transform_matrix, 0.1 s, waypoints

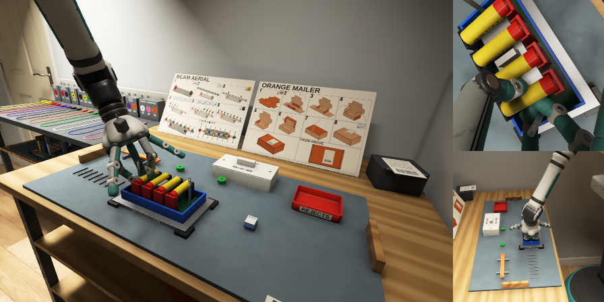R 570 35 70, -10 -49 -87, 18 85 -50, 12, tips 0 -15 145, 106 -34 134, 6 13 145, -6 12 145, -105 -34 136. Base. Camera 166 -254 338, 90 21 -38, 25 -97 5
matrix: -0.979 0.175 -0.104 0.570 0.204 0.848 -0.489 0.035 0.002 -0.500 -0.866 0.070; gripper: 0.012; thumb: 0.000 -0.015 0.145; index: 0.106 -0.034 0.134; middle: 0.006 0.013 0.145; ring: -0.006 0.012 0.145; little: -0.105 -0.034 0.136
base: 0.000 0.000 0.000

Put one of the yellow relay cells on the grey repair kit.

matrix: -0.978 0.181 -0.102 0.570 0.207 0.850 -0.484 0.036 -0.001 -0.494 -0.869 0.073; gripper: 0.027; thumb: 0.000 0.023 0.110; index: 0.102 -0.033 0.138; middle: -0.012 -0.016 0.117; ring: 0.013 -0.018 0.117; little: -0.101 -0.033 0.139
